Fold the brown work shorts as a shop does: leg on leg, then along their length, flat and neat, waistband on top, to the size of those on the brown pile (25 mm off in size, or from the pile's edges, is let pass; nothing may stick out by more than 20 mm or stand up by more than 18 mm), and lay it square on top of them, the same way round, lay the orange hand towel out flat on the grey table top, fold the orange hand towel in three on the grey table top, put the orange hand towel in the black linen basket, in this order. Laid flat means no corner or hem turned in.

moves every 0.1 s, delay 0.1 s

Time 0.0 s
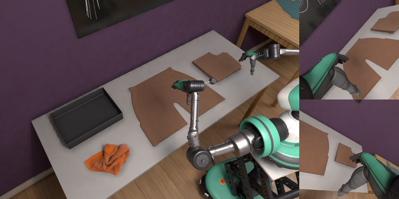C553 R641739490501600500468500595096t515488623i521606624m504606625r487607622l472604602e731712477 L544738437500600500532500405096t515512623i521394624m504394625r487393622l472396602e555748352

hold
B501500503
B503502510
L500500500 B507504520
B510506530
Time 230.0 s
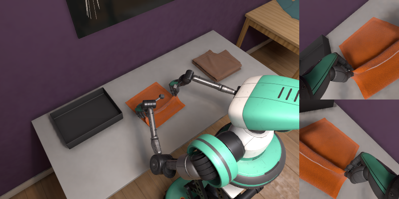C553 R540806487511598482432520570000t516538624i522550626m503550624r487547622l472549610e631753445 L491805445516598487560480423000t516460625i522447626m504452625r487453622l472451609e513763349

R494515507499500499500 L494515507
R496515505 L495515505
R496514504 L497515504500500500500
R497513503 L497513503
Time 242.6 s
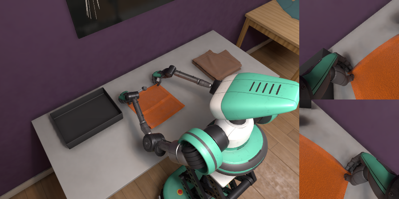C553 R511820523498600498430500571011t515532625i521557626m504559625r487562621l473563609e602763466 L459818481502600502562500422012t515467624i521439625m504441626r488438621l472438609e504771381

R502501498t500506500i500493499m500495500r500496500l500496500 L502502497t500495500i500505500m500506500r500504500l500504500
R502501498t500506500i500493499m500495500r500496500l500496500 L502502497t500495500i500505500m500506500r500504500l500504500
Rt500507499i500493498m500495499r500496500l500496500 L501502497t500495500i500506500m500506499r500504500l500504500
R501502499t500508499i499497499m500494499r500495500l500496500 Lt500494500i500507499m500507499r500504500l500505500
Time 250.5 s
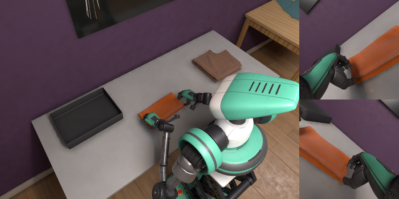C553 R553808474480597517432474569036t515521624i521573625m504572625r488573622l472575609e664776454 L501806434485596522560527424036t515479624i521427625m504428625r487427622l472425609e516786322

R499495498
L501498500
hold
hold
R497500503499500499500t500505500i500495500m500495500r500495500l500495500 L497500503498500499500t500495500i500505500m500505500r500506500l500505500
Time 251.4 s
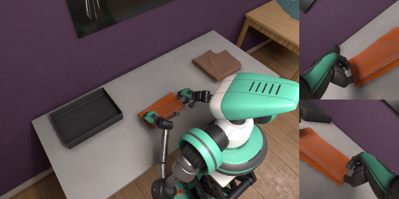C553 R551807476483597515431478569022t515529624i521565625m504568625r488568622l472567609e661777455 L500805436488597519560523424022t515471624i521435625m504433625r487433622l472430609e514787326

R489502511496500497500t500507498i500495499m500497499e484499509 L490502513496500496500t501493498i500506499m500502499
R489502512496500496500t500501500i500499500m500497500 L490503513496500496500t500499500i500502500m500502500
R489503512496500496500t500504499i500498499m500498499 L490504513496500496500t500496499i500503499m500502499
R489505512497500498500t501513496i500493498m500496499 L490507513t501488497i500507498m500505499
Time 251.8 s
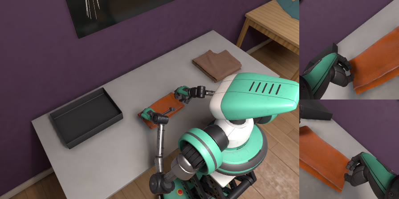C553 R547808480488599509431485570015t515533623i521561625m504564625r488563622l472565609e654777459 L496806441493599513562515423014t516467623i521439625m504436625r487437622l472435609e512787334

R490507512t500499500i500500501m500499500 L489508512499500499500t500501500i500501500m500501500
R492509510500500500500t500506499i500497500m500498500 L491510509t500495499i500503500m500502500
R494511507t499492503i500505501m500501501 L494511507t499508503i500495502m500499501
R497512503 L497512504t499505502i500496501
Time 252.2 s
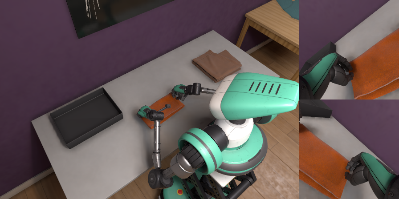C553 R542812485490599506430489571007t516538622i521558625m504561625r488563622l472565609e648778460 L491810446495599511562511422007t516463622i521442625m504439625r487437622l472435609e511787340

R499512501 L499512501
R500512500 L500512499m500499500
R500510500 L501510500
R500506500 L500506500
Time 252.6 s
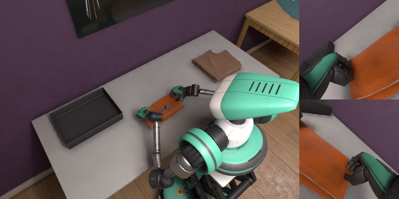C553 R542817486490599506430489571015t515532624i521563625m504562625r488563622l472565609e649779458 L491815447495599511562511422015t515468624i521438626m504438625r487437622l472435609e512788339

R500502500
Lt501501500
Rt500499500 L500501500
Rt500496500i500502500m500503500r500502500l500502500 Lt501504500i500498500m500497500r500498500l500498500
R499500501t501489500i500508500m500510500r500508500l500508500 L499501501t501511500i500492500m501491500r500492500l500493500
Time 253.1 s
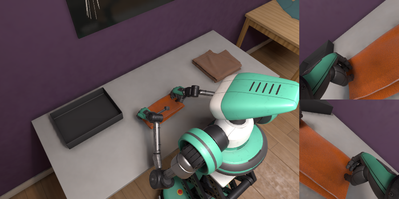C553 R542817486490599506430489571015t515532624i521563625m504562625r488563622l472565609e649779458 L491816447495599511562512422015t515468624i521438626m504438625r487437622l472435609e512788339

R498500502t501481500i500513501m500517500r500511500l500512500 L498500502499500500500t501519500i500487500m501483500r500487500l500487500
R498500503499500499500t501474499i500517500m500523499r500512500l500513500 L498500503499500499500t501526500i500482500m501477500r500486500l500484500
R498500502498500499500t500472498i500518500m501524498r500513500l501512500 L498501503499500499500t500528499i500484500m500476499r500487500l500485500
R498501502498500499500t500477498i500516499m501519498r500511500 L498501503499500499500t500523498m500489500r500491499
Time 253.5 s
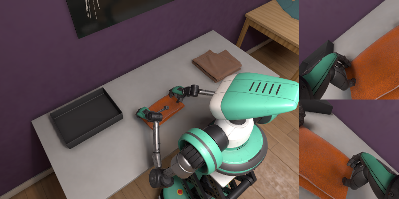C553 R541817487491599505430490571049t516515624i521577625m504581625r488576622l472579610e648779459 L490816448496599510562511422051t516486624i521422626m505418625r487423622l472419609e512788340

R497501502499500499500t500483498i500511499m500505500l501505500 L498501502498500499500t500515498i500496500m499501501
R497500503499500499500t500505501i500495500m499496501r500499500l500499500 L498501502m499506501
R498500503499500499500t500528501i500482500m499489502r500496500l500497500 L498501502499500499500t500502500r500499500
R498500503t502546496i499474498m500486500 L498500503t499498501m500502500
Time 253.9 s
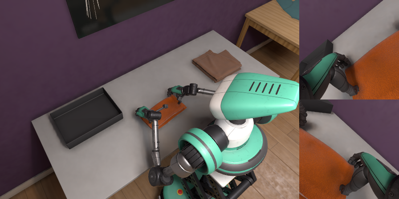C553 R540817487492600503430493571072t516501623i521585625m504590624r488583622l473584610e646779459 L489816449497600508562508422074t516504622i521415626m504414626r487416621l472413609e511788343

R498500502t503545490i499477496m500487499 L498500503t499494501
R497500502500500499500t502528491i500483496m500487498r500494500l500495499 L497500503500500500500t499492501
R497500503499500499500t500509497i500488498m500489499r500489500l500489500 L497501503499500499500t499491500
R497500503t499498501i500491499m500493500r500486500l500487500 L497501503t499492500
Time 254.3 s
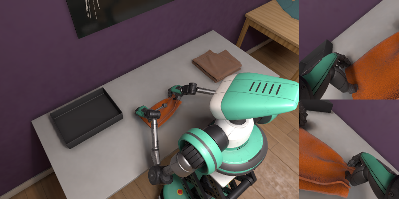C553 R539817488494600502430494571013t517540619i521565624m504572623r487575622l473576609e644779460 L488816450499600507562506422066t516497623i521415626m504415626r487415621l472413609e511787345

R497500503t499495503i500494500m500497501r500489500l500489500 L498500503t499493500
R498500502t498495503m500498501r500492500l500492500 L498500502t499494500
R498500502t499495502i500497500 L498500502
Rt499496501r500496500l500497500 L499501502500500500500t499496500
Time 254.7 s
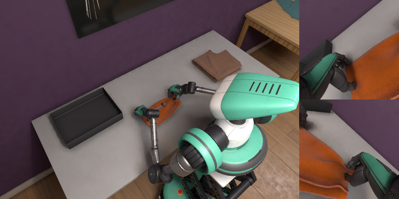C553 R538817489494600502430494571017t516533623i521561624m504569625r487563622l472564610e643779460 L487816451499600506562506422060t515490623i521415626m504415626r487415621l472413609e510787346

Rm500498500r500497500l500497500
Rt499497501
Ri500500501m500500501 Lt500498501
hold
Rm500499500r500499500 L499500500
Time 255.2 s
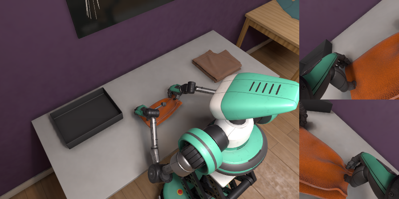C553 R538817490494600502430494571020t515529624i521561625m504568625r487560622l472561610e642779460 L487816451499600506562505422058t514489624i521415626m504415626r487415621l472413609e510787346

Ri500499500r500498500l500499500
Lt501499500
Lt501500500
Rl500499500
hold
Rt500495500i500505500m500503500r500506500l499506501
Rt500487501i500515501m500510501r500517501l498517501 Lt500501500
Rt500483501i500521500m500515500r500521500l500519501
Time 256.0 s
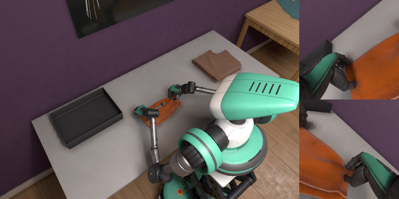C553 R538817490494600502430494571022t515528624i521561625m504568625r487559622l472561610e643779460 L487816451499600506562505422059t515489624i521415626m504415626r487415621l472413609e510787346

Rt500485501i500517500l500514500
Rt500488499r500511499l502511498
Rt499491499
Rt499493499m500501500
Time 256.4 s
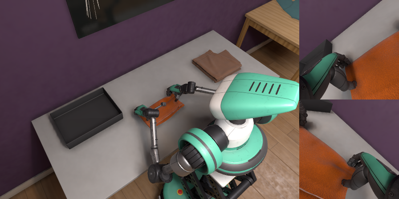C553 R538817490494600502430494571055t515512625i521582626m504583625r487581622l472582610e643779460 L487816451499600506562505422059t515490624i521415626m504415626r487415621l472413609e510787346

Lt500502501
hold
Rt500499500 Lt500502500
hold
Rt500500501 Lr500502500l501502500
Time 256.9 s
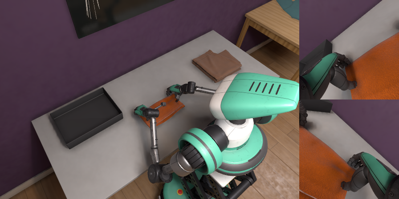C553 R538817490494600502430494571061t515507624i521583626m504583625r487584622l473586609e642779460 L487816451499600506562505422059t515490625i521415626m504415626r487415621l472413609e510787346

Rt500501501 Lt500496500i500503500m500502500r500506500l501507500
Lt500493500i500505500m500503500
Rt500501500r500498500l500498500 Lt500495500i500503500r500504500
Rt500507500i500497500m500498500r500494500l500494500 Li500502500m500503500r500503500l499502500
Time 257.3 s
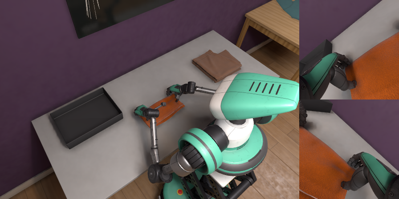C553 R538817490494600502430494571060t515508625i521583626m504583625r487584622l473586609e642779460 L487816451499600506562505422054t515487625i521419626m504417626r487421621l473419609e510787346

Rt501513499i500494499m500497499 Lt500498500i500502500m500503500r500504500l499503500
Rt501516499i500492499m500495499r500496500
Rt500511499i500494499m500495500r500495500l500496500 Lm500502500r500503500l500503500
Rt500505500i500496500m500495501r500494500l500494500 Lr500502500
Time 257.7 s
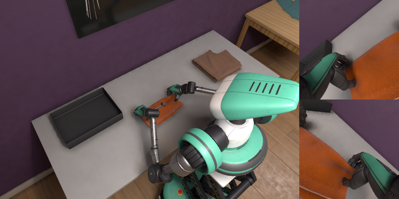C553 R538817489494600502430494571040t516522624i521575625m504579625r487577622l473579609e643779460 L487816451499600506562505422050t515486625i521421626m504420626r487425621l472423609e510787346

Rt500501500i500497500m500495500r500493500l500493500 Li500501500
Rm500496500r500494500l500494500 Lm500501500r500501500l500501500
Rt500499500i500498500m500497500r500495500l500496500 Lr500501500l500501500
Rl500497500 Lm500501500
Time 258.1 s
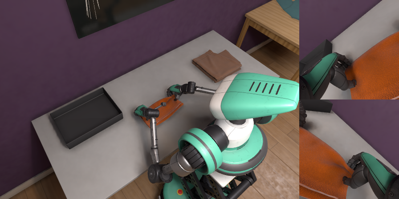C553 R538817490494600502430494571036t516522624i521573625m504574625r487569622l472571609e643779460 L487816451499600506562505422049t515486625i521421626m504421626r487426621l472424609e510787346

Li500501500r500501500l500501500
Rm500499500r500499500 Lm500501500
Rr500499500l500499500
Rt499499500 Lt500498500r500501500l500501500
Rm500499500r500499500l500499500
hold
Lm500501500
Rt500499500i500501500m500501500r500501500l500501501 Lt500499500m500500499r500499500l500499500
Rt500492501i500508501m500508501r500510501l500510501 Lt500504500i500495500m500494500r500492501l501495500
Rt500483501i500517501m500518501r500519501l500519500 Lt500511500i500487500m500486500r500483501l501486500
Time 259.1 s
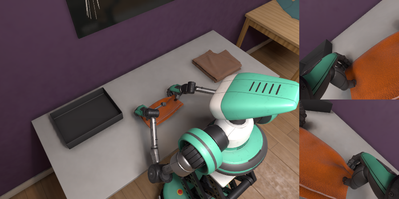C553 R538817490494600502430494571040t515519624i521574625m504574625r487570622l472572610e643779460 L487816451499600506562505422050t515486625i521421626m504421625r487426622l472424609e510787346

Rt500480500i500520500m500520500r500524500l500521498 Lt500514500i500485500m500484500r500483501l500480497
Rt500482499r500518499l501514497 Lt500514500r500485499
Rt500487499l501507498 Lt500511499r500492499
Rt500491499r500503499l500504499 Lt500508499
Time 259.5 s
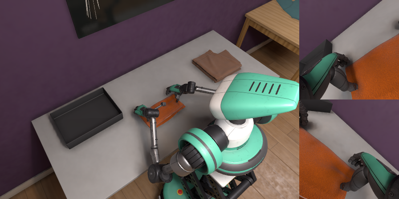C553 R538817490494600502430494571078t515501624i521593625m504593626r487593622l473592608e642779460 L487816451499600506562505422077t515499625i521407626m504406625r487407622l472405607e510787346

Rt499494499m500501500 Li500499500
Rt499497499
Rt499499500
R500500500500500500500t499500500 Lt500501499
Rt499501500 Lt499500500
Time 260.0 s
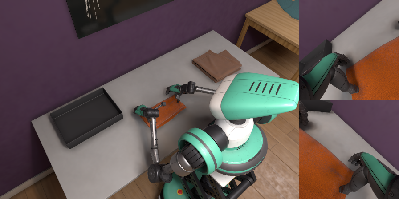C553 R538817490494600502430494571084t515495624i521594625m504594625r487595622l472596607e642779460 L487816451499600506562505422083t515504624i521406626m504406625r487405622l472404606e510787346

Rt499502500 L501499500t499499500
R500501501500500500500t499503501 L500497500
Rt499503501 L500494500t500498500
R500500500t499504501 L499489500t500498500
L500485500
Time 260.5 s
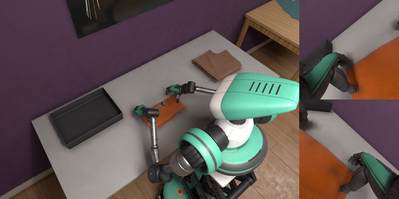C553 R538817490494600501430495571083t515496624i521594625m504594625r487595622l472596606e642779460 L487815451499600506562505422082t515503624i521406626m504406625r487405622l472404606e510787346

Rt499504500 L500483500
R500500500t500504500 L500484500e493496503
R500497500 L500486500
R500493500 L500489500
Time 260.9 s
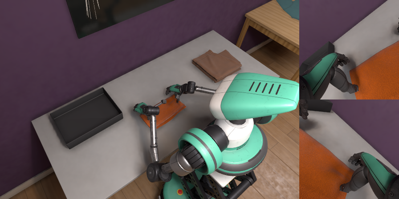C553 R538817490494600501430495571080t515499624i521594625m504594625r487595622l472596606e642779460 L487808451499600506562506422080t515501624i521406626m504406625r487405622l472404606e508786347

R500489501 L500494500
R500486500
R500483500t500499500
R500483499
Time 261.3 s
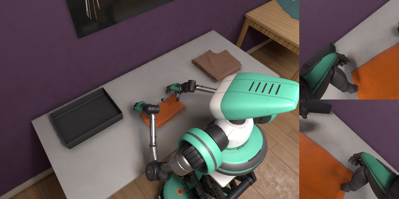C553 R538813490494600502430495571078t515501624i521594625m504594625r487595622l472596606e642778461 L487806451499600506562505422080t515501624i521406626m504406625r487405622l472404606e507786348

R500485500t500498500
R500489500
R500494500
hold
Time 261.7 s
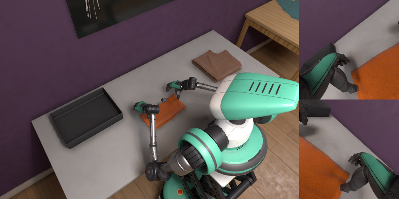C553 R538807490494600502430495571080t515499624i521594625m504594625r487595622l472596606e641777463 L487806451499600506562505422080t515501624i521406626m504406625r487405622l472404606e507786348

hold
R503500497499500499500 L503499497t500494500i500503499m500505500r500504500l500512503
R506499495 L506498494501500501500t500488500i500509499m500510500r500510500l500513503
R508499493498500498500 L509498491t500486500i500511500m500512500r500512500
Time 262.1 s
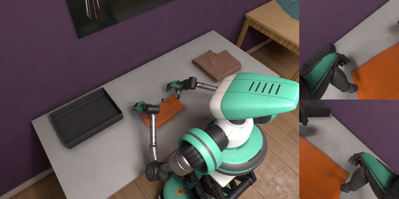C553 R539807489495600501430496571080t515499624i521594625m504594625r487595622l472596606e641777463 L488805451499600506562506422075t515498624i521408625m504408625r487407622l472411608e507786348

R508499491498500498500 L511498490502500501500t500488500i500513500m500512500r500512500l500506500
R509500491497500497500 L512498489502500502500t500490500i500507500m500503500r500506500l500502500
R509500491497500497500e505497502 L513499488502500502500t500501500i500501500m500501500r500501500
R509500491496500497500 L514500487502500502500t500499500i500501500m500501500r500502500l500501500
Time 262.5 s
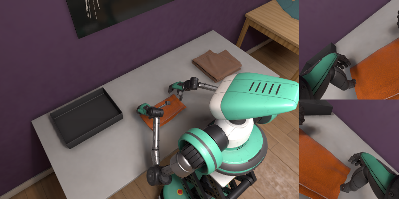C553 R542807486498600497430500571080t515499624i521594625m504594625r487595622l472596606e643777462 L492805447496600509562509422048t515483624i521421625m504419625r487420622l472419609e509787343

R509501491496500496500 L514500487502500502500t501484497i500510499m500507499
R508505491496500496500 L515499487502500502500t500499500i500502500m500502500
R506508493496500496500 L515499487503500502500t500495500i500503500m500502500
R503511496497500497500 L514501487503500503500t500508502i500496501m500499501
